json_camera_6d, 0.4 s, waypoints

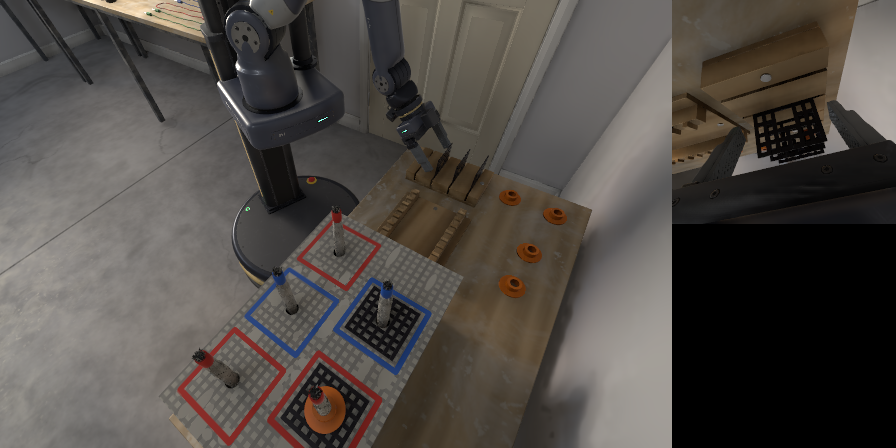R 257 -176 805, 58 75 34, 59 -66 46, 96. Base. Camera 609, -6 -61 -79
{"arm": {"position": [0.257, -0.176, 0.805], "rotation": [-0.563, 0.064, 0.824, 0.593, -0.664, 0.456], "gripper": 0.096}, "base": [0.000, 0.000, 0.000]}

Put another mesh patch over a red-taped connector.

{"arm": {"position": [0.267, -0.163, 0.809], "rotation": [-0.562, 0.064, 0.824, 0.593, -0.664, 0.456], "gripper": 0.096}, "base": [0.000, 0.000, 0.000]}
